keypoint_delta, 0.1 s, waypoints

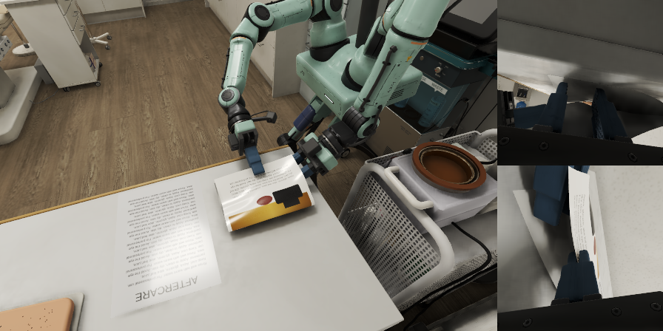R 9 486 422, 31 32 -89, 7 -95 -31, 2. L 82 509 418, -78 56 -30, 36 0 -93, 34. Camera 1308, -2 74 67, 100 3 0

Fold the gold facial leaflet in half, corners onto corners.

R499519502500489495500498499 L499504500503503501502504500
